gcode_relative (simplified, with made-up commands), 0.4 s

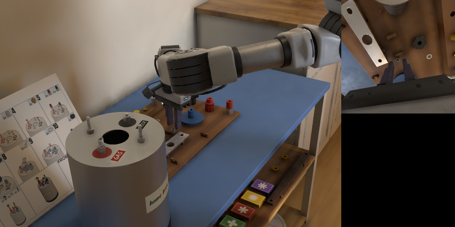R 705 -77 44, 0 0 -100, 93 -38 0, 24. Base. Camera 215 1001 776, 36 -78 -51, -92 -39 -5

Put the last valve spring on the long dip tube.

G91 G1 X-0.1 Y0.0 Z-18.6
